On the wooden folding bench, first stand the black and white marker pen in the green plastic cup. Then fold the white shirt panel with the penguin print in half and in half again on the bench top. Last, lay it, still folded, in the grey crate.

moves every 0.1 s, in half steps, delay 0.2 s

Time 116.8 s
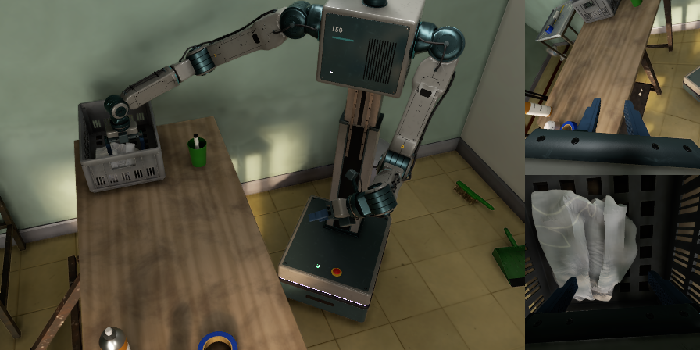C543 R370805611500600500595500531110e444730660 L539762488429564527568555549036e610765549

Re490520514 L503550501e498548501
Re490520514 L503550501e498548501
Re490518514 L503546501e497548499
R503496501e489518512 L503544501e497548497
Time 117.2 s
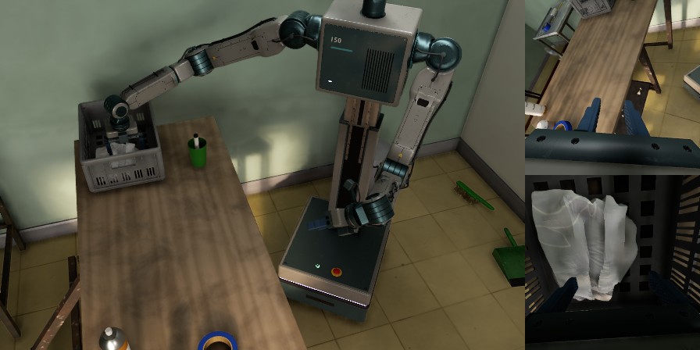C543 R370805611500600500595500531110e442733664 L539772488429564527568555549036e610774549

Re489518512 L503540501e497546497
Re491516509 L503536501e497540497
Re494514506 L503530501e497534497
Re495512504 L503524501e497526499
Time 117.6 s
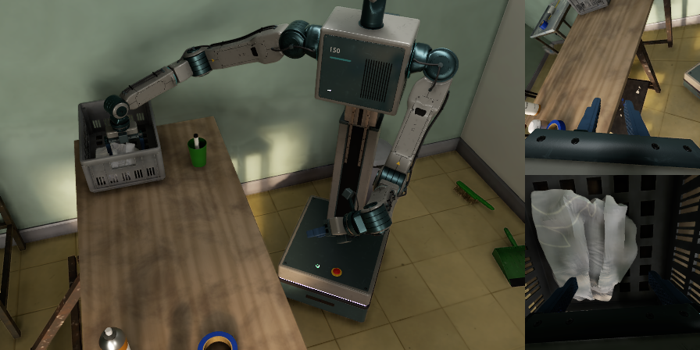C543 R370805610500600500595500531110e440736667 L539780488429564528568555549036e610783549

R503498503 L503518501e497520499
L503512501e497512499
hold
hold
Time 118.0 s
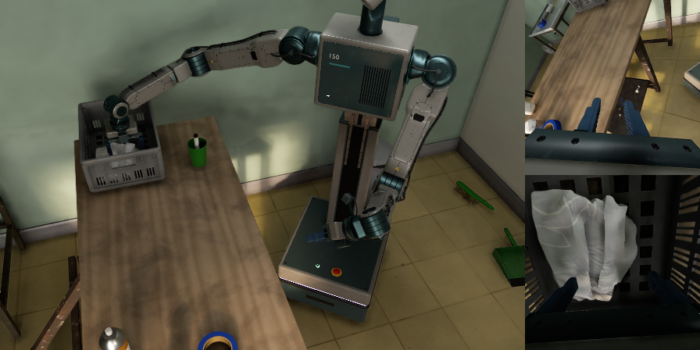C543 R370805610500600500595500531110e439737669 L539784488429564528568555549036e610788549

hold
R488502496500500500497
R471506489
R458512480500502500500
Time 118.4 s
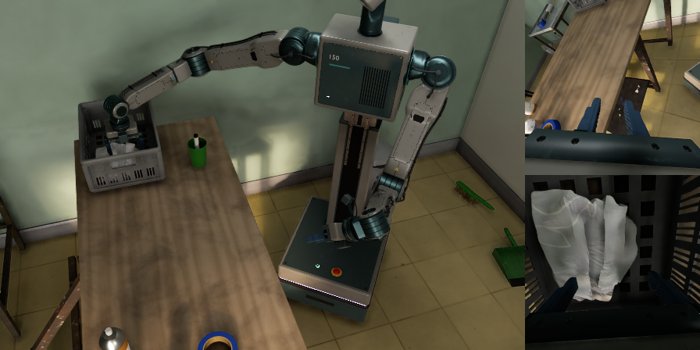C543 R370805611500600500595500531110e439737669 L539785488429564528568555549036e610789549

R452516476501502502496
R449518475501502502497
R452518476
R462522481501500502497
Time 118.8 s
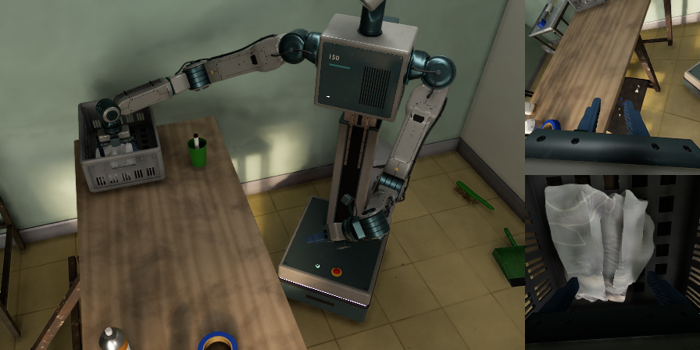C543 R362808607500600500595500530104e439745657 L539785488429564527568555549036e610789549

R474528485
R487532492501500502497
R495530497
R502520499500500500497
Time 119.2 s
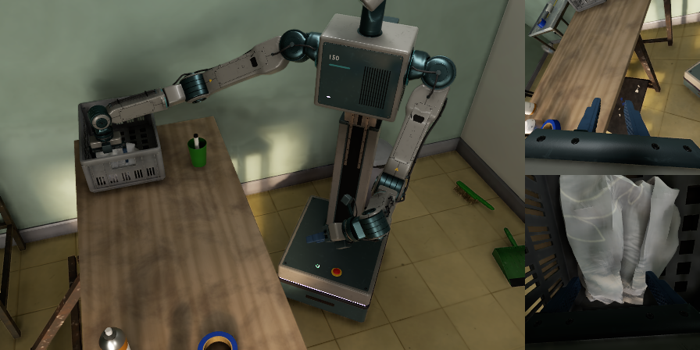C543 R356812604500600500595500530101e439748640 L539785488429564527568555549036e610789549

hold
R504498501500500500497
hold
R503496503501500502497
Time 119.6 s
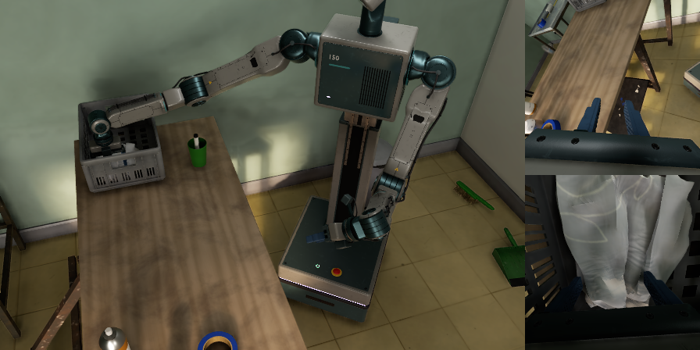C543 R354817603500600500595500530092e439748635 L539785488429564527568555549036e610789549

R503496503
R503496503500500500497
hold
R504494501498500501497
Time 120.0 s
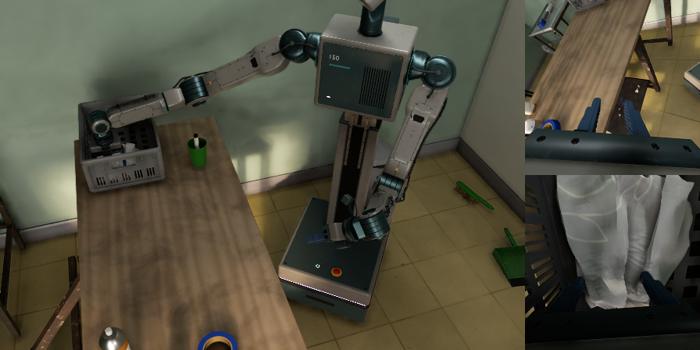C543 R354817603500600500595500530089e439748635 L539785488429564528568555549036e610789549

hold
R505496503500500500497
hold
R504496501500500500497
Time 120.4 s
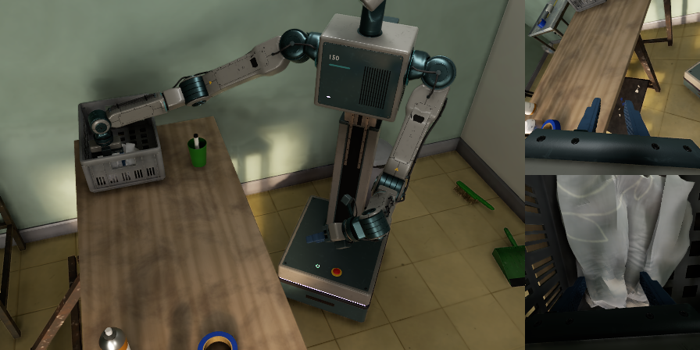C543 R354816603500600500595500530083e439748636 L539785488429564528568555549036e610789549

hold
R504496501501500502497
hold
R505498503500500500497
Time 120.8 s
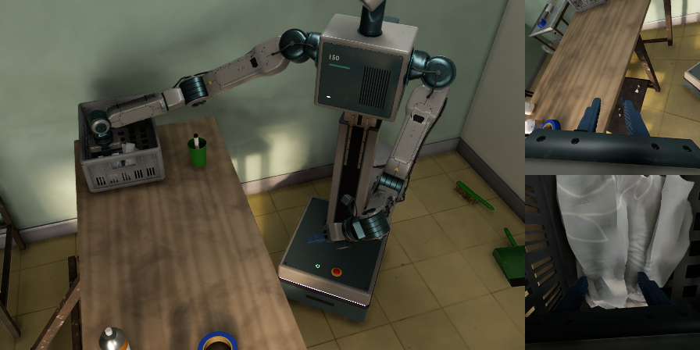C543 R354816603500600500595500530074e439748635 L539785488429564528568555549036e610789549

R503500503
R503504501500500500497
R504506501
R504506501500500500497
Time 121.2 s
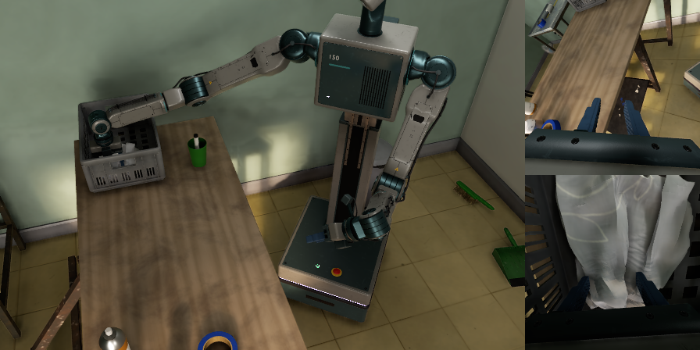C543 R354817603500600500595500530068e439748635 L539785488429564527568555549036e610789549

R505506503
R504506501500500500497
R505506503
R505506503500500500497
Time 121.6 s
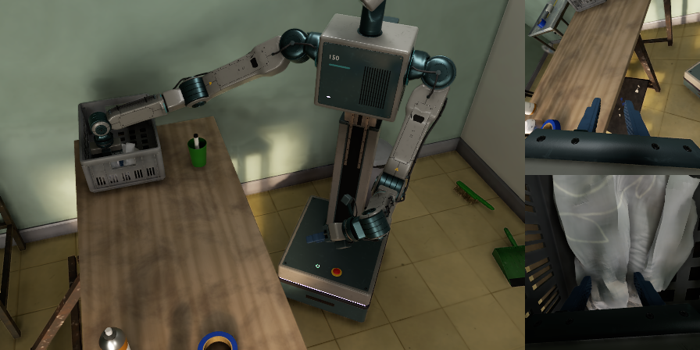C543 R354819603500600500595500530062e439748634 L539785488429564527568555549036e610789549

R503506503
R503508501498500501497
R504508501 L503498501
R503496501500500500497
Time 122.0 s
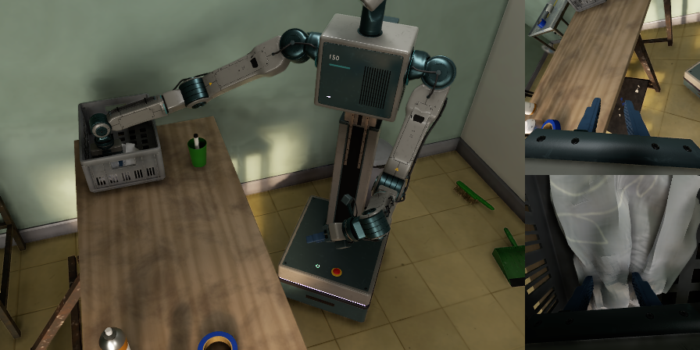C543 R354820603500600500595500530057e439748633 L539785488429564527568555549036e610789549

R504496501
R503498501
hold
L503496501
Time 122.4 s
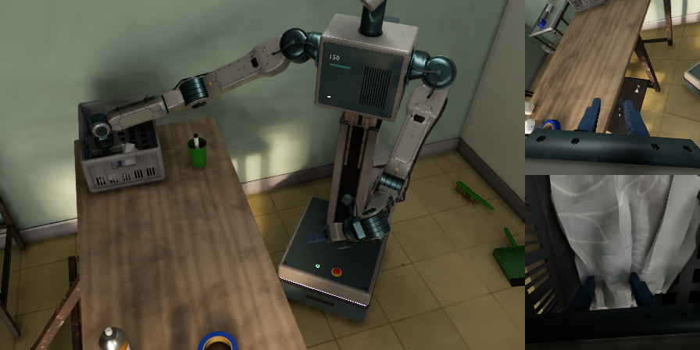C543 R354820603500600500595500530054e439748632 L540785488429564527568555549036e610789549

hold
hold
R505498503
R507500502501500497500
R508500504
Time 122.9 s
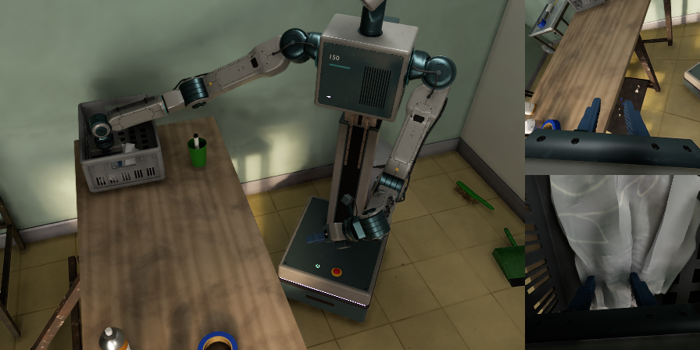C543 R354820603500600500595500530054e439748632 L539785488429564527568555549036e610789549

R507502502503498495500
R507502502
hold
hold
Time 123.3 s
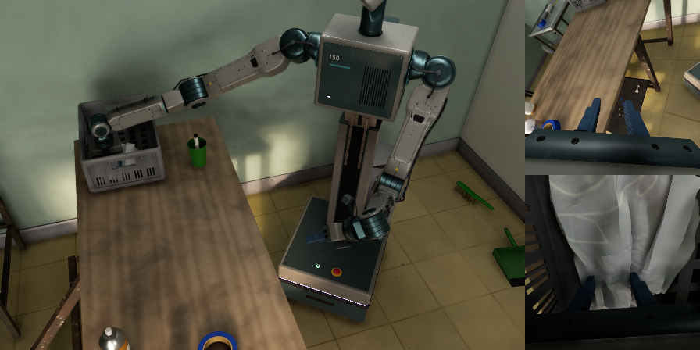C543 R354820603501600500595499530054e439747631 L539785488429564527568555549036e610789549

hold
R507504502
R507504502500500500509
R507506502
hold
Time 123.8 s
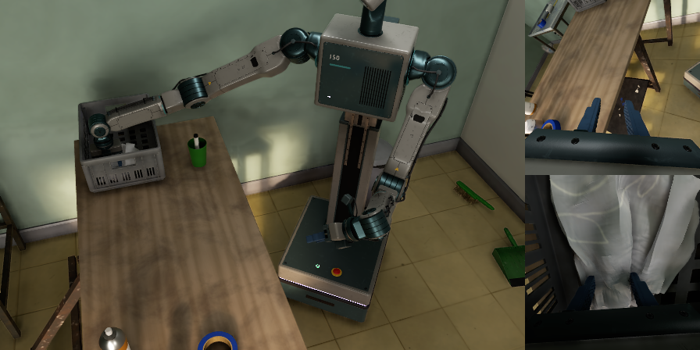C543 R354820603502600501595498531054e438746629 L539785488428564527568555549036e610789549

R507504502500500500500
R507504502500500500508
R507504502
R511506503500500500508
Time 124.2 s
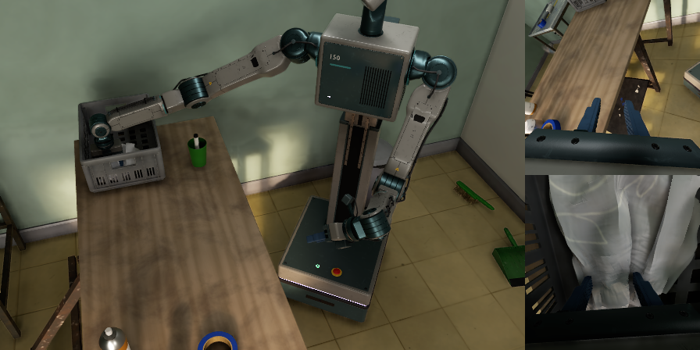C543 R355820603501600501595499531070e439747630 L540785488428564527568555549036e610789549

R515506506
R517504507500500500508
R519504506
R517504507501500497509
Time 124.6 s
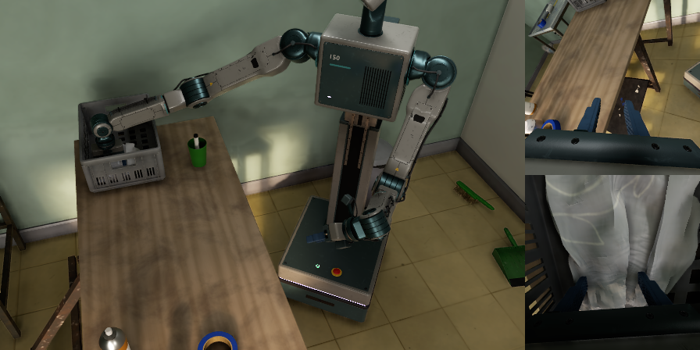C543 R356821603500600500595500531085e439749634 L539785488428564528568555549036e610789549

R516506505
R516504505499500498508
R518504504
R517504507500500500508
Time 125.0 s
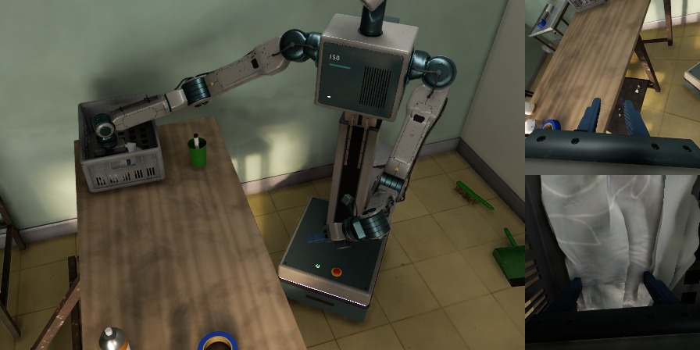C543 R358821604501600501595499531102e440751638 L539785488428564527568555549036e610789549

R517504507
R516506505
R516504505
R516504505
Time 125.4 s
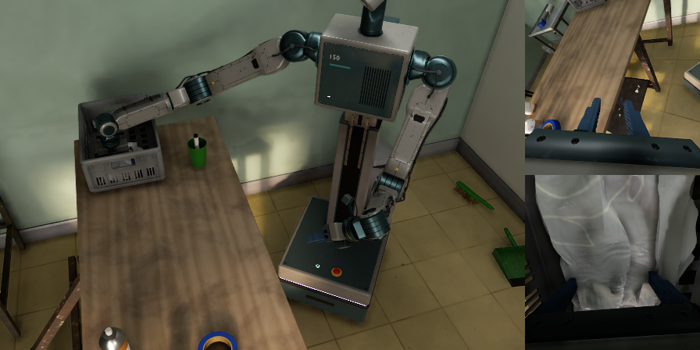C543 R360821605500600500595500531110e441752643 L539785488429564527568555549036e610789549

R515504506
hold
hold
hold
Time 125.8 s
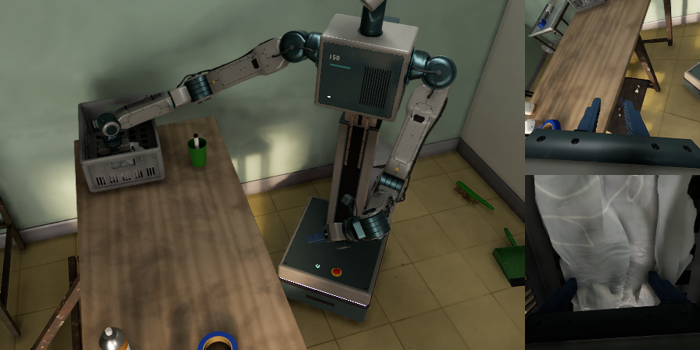C543 R362821605500600500595500531110e441753646 L539785488429564528568555549036e610789549

hold
R505502503
R505490503
R505474503
R504458507502500499500
R501446515504500501500
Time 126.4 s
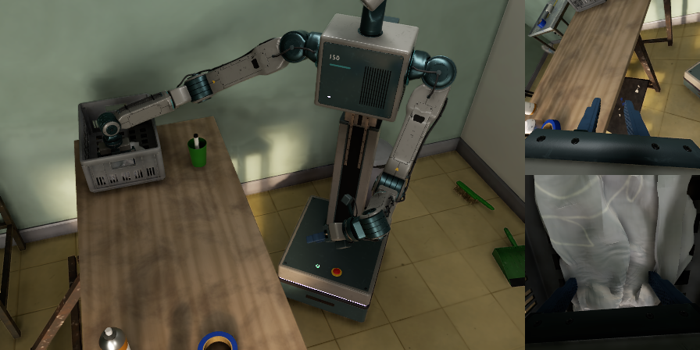C543 R362821605500600500595500531110e441753647 L539785488429564527568555549036e610789549

R500442532509502503500
R497446547515502506500
R495450561519500506500
R492454566522500508500
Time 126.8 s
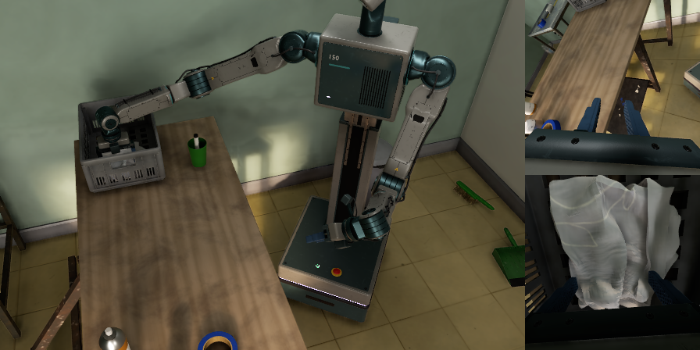C543 R362814607500600502595499531110e440749652 L539785488429564528568555549036e610789549

R493454568522500508500
R494456565522500508500
R495462554518500504500
R499472540514500504500
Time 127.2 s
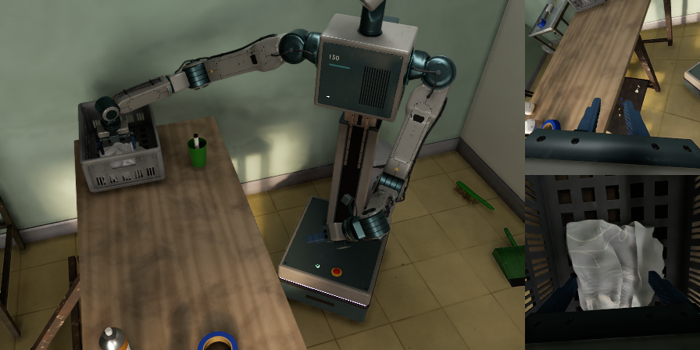C543 R360805619495599515595500530110e439744659 L539785488429564528568555549036e610789549

R500482525
hold
hold
R504496501
